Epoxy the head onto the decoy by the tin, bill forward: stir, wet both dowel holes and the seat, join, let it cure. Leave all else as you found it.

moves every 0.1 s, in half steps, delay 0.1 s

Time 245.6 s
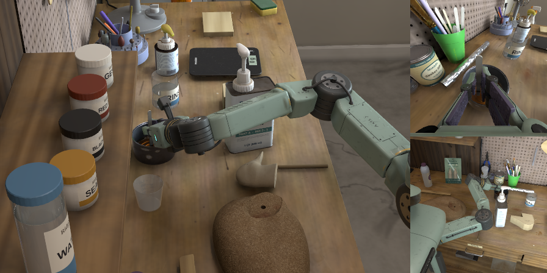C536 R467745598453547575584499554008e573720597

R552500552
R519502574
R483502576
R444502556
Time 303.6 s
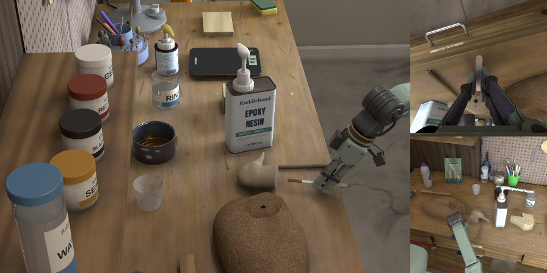C536 R569760564456590501480491402008e668731612

hold
hold
hold
R490496510
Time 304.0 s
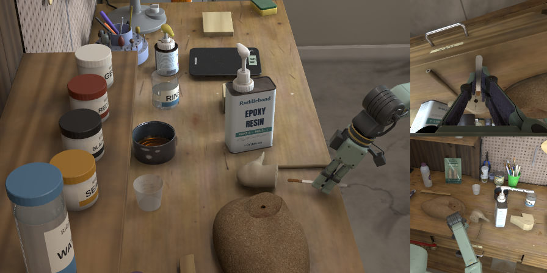C536 R569761564456590501480491402008e669731612

R480492518502500500500
R478494514
R480498506
R482500504
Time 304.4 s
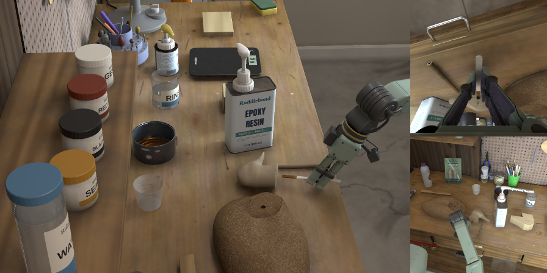C536 R566759567456590502480492402008e666730612

R484502504
R484502504
R482500504
R480500502
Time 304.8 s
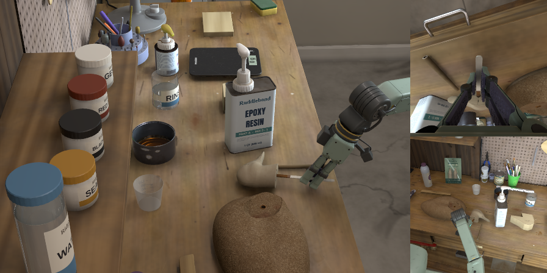C536 R562760568456590502480492402008e664729612

R480500500
R488498502
R496494502
R500494504
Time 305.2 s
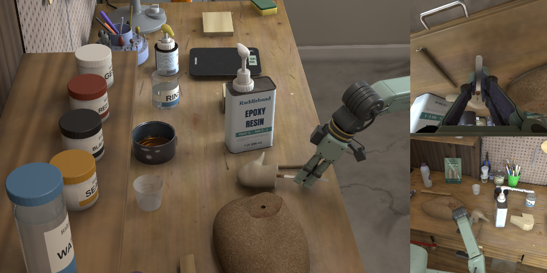C536 R559759568456590502480492402008e660729612

R502498504
R502504504
R500506502
R500508500
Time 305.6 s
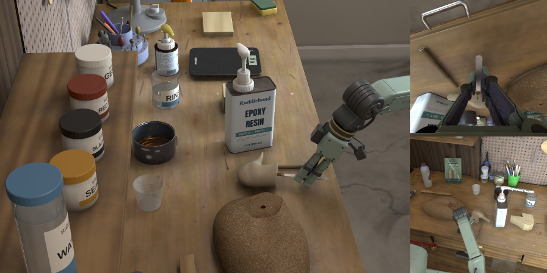C536 R559759569456590502480492402008e661729612

R500506498
R500504496
R500500494
R498498496
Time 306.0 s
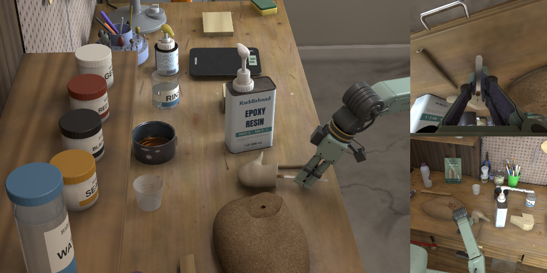C536 R559760569456590502479492402008e661729612

R498496498
R494496500
R488498502
R490498504
